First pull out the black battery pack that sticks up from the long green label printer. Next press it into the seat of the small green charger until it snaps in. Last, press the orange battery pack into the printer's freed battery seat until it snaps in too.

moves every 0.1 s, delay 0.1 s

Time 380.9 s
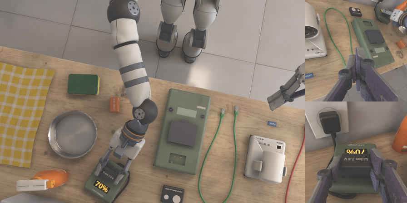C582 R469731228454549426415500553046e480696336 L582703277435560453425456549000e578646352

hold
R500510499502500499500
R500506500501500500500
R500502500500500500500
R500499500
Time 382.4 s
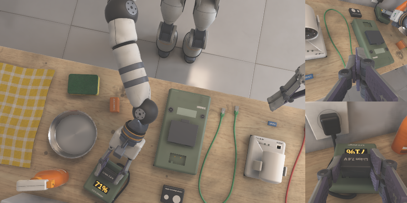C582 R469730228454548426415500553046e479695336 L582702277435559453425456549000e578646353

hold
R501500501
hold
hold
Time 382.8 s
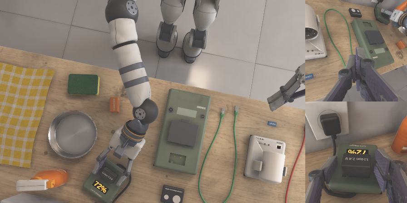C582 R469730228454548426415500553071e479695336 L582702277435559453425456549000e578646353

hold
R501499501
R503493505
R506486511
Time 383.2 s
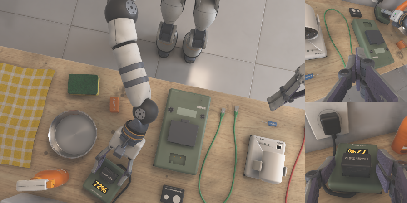C582 R469730228454548426415500553070e479694336 L582703277435560453425456549000e578646352

R510478518501503500500
R511475527501508499500
R512479537502518496500
R510488545503527495500
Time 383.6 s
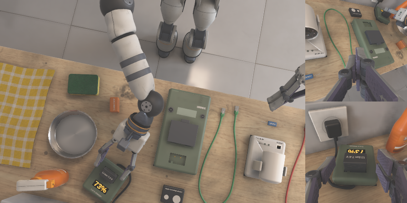C582 R472723234451549428417500556070e477685339 L582703277435560453425456549000e578646352

R509496547504533494500
R508500545504534494500
R507503544504534494500
R507505545504534494500
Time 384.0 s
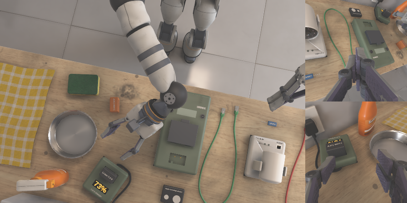C582 R475719251432555452444503583070e485682340 L582703277435560453425456549000e578646352

R508508547504534494500
R509511546504531495500
R508512542504524496500
R506512537503517498500
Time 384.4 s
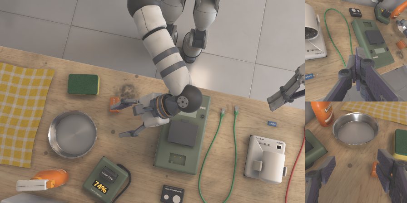C582 R479722268423562485483502599070e495687338 L582703277435560453425456549000e578646352

R504510528502510499500
R503508518
R502505509
hold
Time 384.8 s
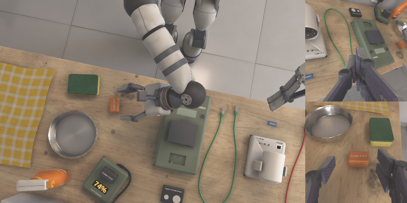C582 R481725279423564498498500600070e492684339 L582703277435560453425456549000e578646352

hold
hold
R497507500
R493514500
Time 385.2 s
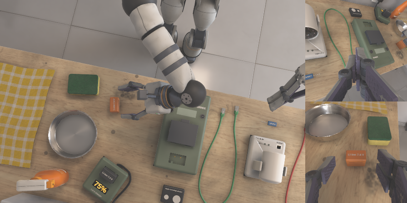C582 R481726280423564499499500600070e491684339 L582703277435560453425456549000e578646352

R488521500
R485524500
R484522500500499499500
R485518500
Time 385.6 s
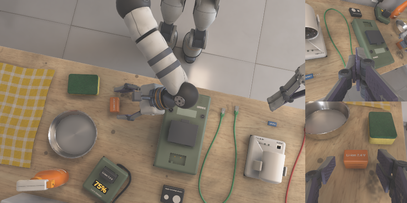C582 R476734280423564499499500600070e487686338 L582703277435560453425456549000e578646352

R488512500
R491508500
R495504500
hold
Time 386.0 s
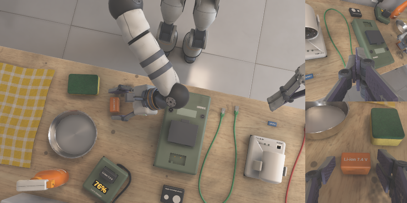C582 R472738280424564499498500600070e483687338 L582703277435560453425456549000e578646352

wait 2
R500500500500500500460
R500500500500500500460
R500500500500500500460
hold
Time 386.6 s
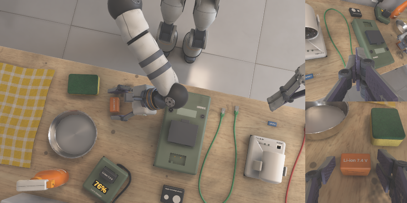C582 R471738280424564499498500600069e482687338 L582703277435560453425456549000e578646352

R500500500500500500460
R500500500500500500460
R500499500500500500490
R500492500500500500490
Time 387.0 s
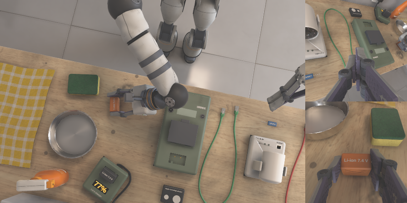C582 R471738280424564499498500600046e482687338 L582703277435560453425456549000e578646352

R501482500500500500490
R502468499500495500500
R504459496500489500500
R512457488500480501500
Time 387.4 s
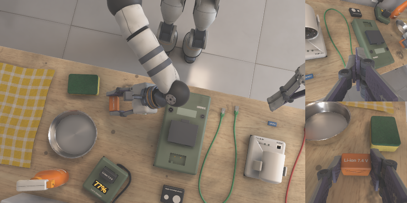C582 R472730280424565496494500600046e482683339 L582703277435560453425456549000e578646352

R521463480500473501500
R529477474500469500500
R532489471500468500500
R534498470500467500500
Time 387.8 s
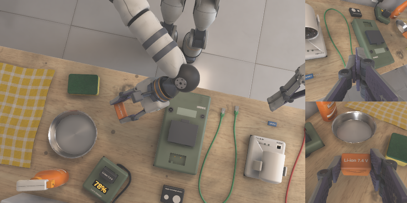C582 R480718272430564470460500592046e481674344 L582703277435560453425456549000e578646352

R534500469499467500500
R534500470499467499500
R534500470500467499500
R536500469500466499500
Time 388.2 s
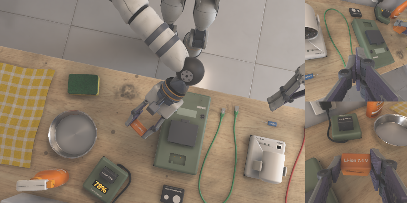C582 R493718260448564443426500567046e480672344 L582703277435560453425456549000e578646352

R538501467500467500500
R540502466499469500500
R540503466499473499500
R536504470499482499500
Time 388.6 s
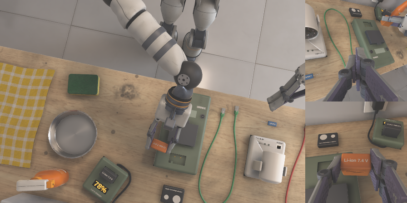C582 R507718248476565428405499531046e479676343 L582703277435560453425456549000e578646352

R530506475
R522506482
R515505487
R507503493
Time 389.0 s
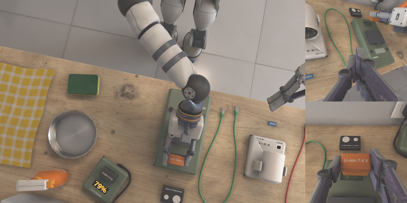C582 R518719239484565425402499520046e489684339 L582703277435560453425456549000e578646352

hold
R500501500
hold
hold
hold
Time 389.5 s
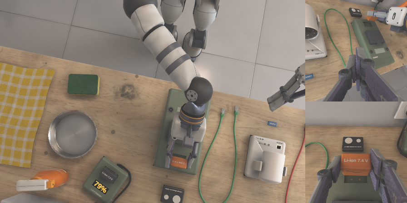C582 R519720238485564425402500520046e492686338 L582703277435560453425456549000e578646352

R501508503
R501514505500499500500
R501518505
R500514503
R500509501
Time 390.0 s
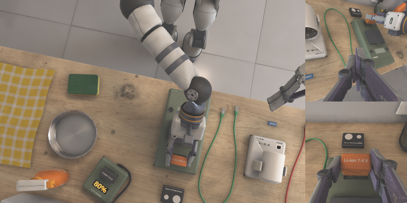C582 R519724239485564425402500519046e489686338 L582703277435560453425456549000e578646352

hold
R500500500
hold
hold
R500501500
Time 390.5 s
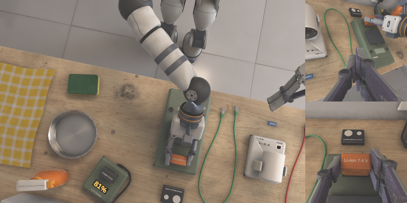C582 R519727239485564425402500519046e489687338 L582703277435560453425456549000e578646352

R500503500
R500505500
R500504500
R500505500501500500500
R500507500
